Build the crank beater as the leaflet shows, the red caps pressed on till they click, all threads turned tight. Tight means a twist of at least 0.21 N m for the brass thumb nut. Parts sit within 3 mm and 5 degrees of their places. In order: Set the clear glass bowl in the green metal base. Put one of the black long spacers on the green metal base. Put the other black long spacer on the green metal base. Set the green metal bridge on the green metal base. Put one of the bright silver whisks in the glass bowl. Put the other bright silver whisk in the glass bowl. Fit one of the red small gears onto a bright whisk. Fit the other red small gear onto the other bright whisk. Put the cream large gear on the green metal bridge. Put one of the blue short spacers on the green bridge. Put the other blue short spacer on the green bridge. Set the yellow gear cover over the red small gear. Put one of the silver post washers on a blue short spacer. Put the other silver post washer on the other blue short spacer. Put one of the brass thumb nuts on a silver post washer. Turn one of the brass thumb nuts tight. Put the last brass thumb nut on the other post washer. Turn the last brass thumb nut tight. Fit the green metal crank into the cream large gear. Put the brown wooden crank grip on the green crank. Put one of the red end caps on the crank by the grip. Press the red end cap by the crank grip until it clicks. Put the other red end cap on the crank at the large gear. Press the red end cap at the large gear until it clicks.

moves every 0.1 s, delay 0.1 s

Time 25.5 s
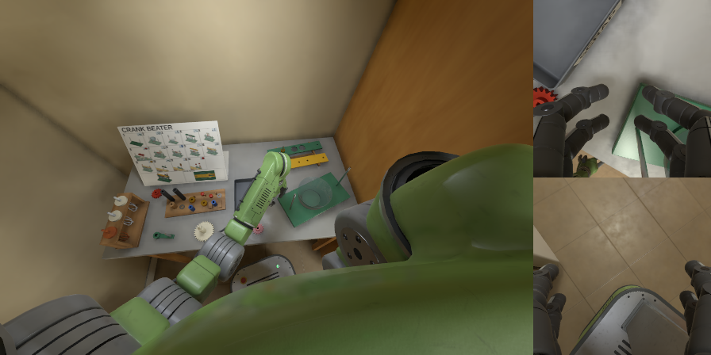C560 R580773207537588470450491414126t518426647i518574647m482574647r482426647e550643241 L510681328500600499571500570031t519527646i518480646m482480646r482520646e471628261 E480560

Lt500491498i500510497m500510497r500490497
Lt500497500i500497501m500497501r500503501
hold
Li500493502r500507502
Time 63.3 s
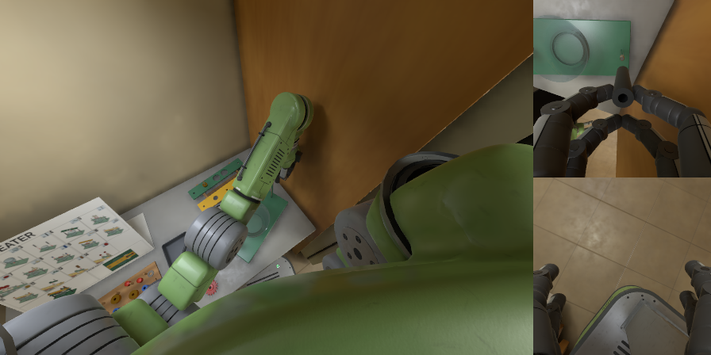C560 R580773208537588471450492414126t518426647i518574647m482574647r482426647e551643243 L516630332500600501556499583013t519515646i518486646m482495646r482505646e477593269 E480560

L489503506e496497502
L495501502
L499503499
L500505498
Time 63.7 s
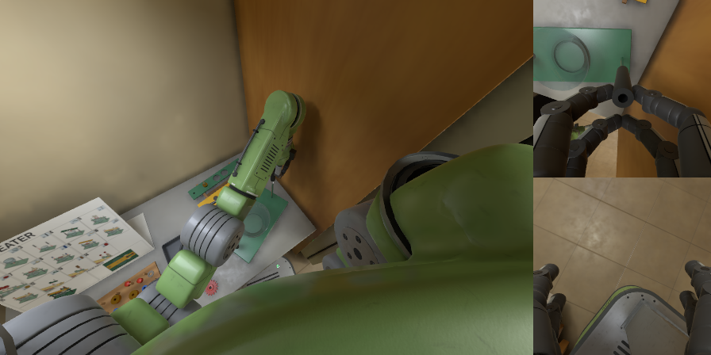C560 R580773208537588471450492414126t518426647i518574647m482574647r482426647e551643243 L512631334500600500556500583013t519515646i518486646m482495646r482505646e476591270 E480560

L500506498
L499505499
L499503500
hold
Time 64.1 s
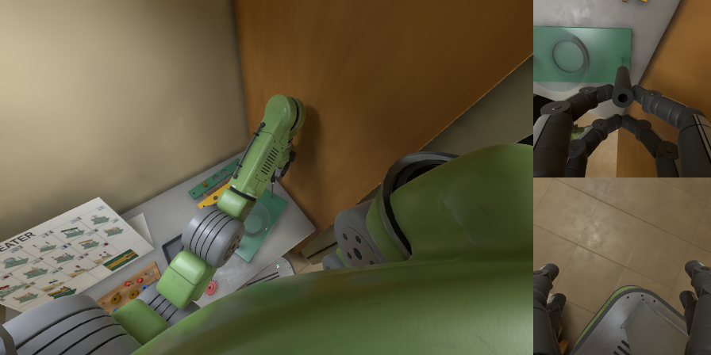C560 R580773208537588471450492414126t518426647i518574647m482574647r482426647e551643243 L512634334500600500556500583013t519515646i518486646m482495646r482505646e475593270 E480560

L499500499
hold
L499500499
L499505499
L499511499
